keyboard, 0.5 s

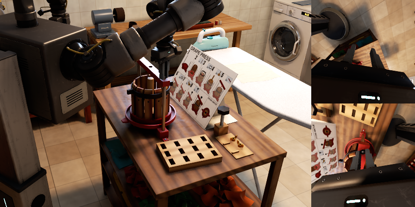R 39 571 1224, 0 100 -1, -66 0 -75, 14. L -446 534 1536, 0 100 0, 28 0 96, 44. Base. Camera 1681, 0 50 87, 100 -1 0

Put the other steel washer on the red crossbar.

R> d1 s1 z8
